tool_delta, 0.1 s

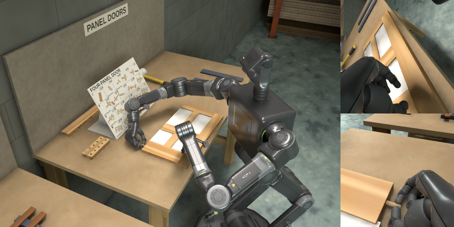R -128 1101 1298, 49 83 -26, -46 0 -89, 0, tips 18 35 106, 19 54 108, 7 45 65, -10 42 57, -22 42 52. L 83 1034 1209, -24 96 12, -44 0 -90, 14, tips 15 -26 124, 15 -68 125, 6 -43 74, -10 -40 66, -22 -39 60. Base. Camera 1100, 1 57 82, 100 -1 0

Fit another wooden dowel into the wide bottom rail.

R501500501500500500500t500499500i500501500m500500500r500500500l501499501 L500500500500500500499t500500500i500500500m500500500l500500500 B500500500
